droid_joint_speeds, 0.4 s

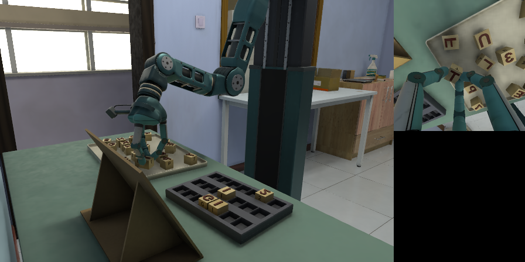R joints 7 14 96 19 -74 151, 518 -19 56, 0 0 -100, -92 -38 0, 18, tips 0 -33 153, 8 5 152, -8 5 153. Torso joints 701. Base. Camera 960 600 332, -69 -68 -27, -70 71 1

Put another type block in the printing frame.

[-0.23, -0.03, 0.27, 0.21, -0.36, -0.25, 0.98, 0.000, 0.000, 0.000, 0.000, 0.000, 0.000, 0.000, 0.000, 0.000, 0.000, 0.000, 0.000, 0.000]
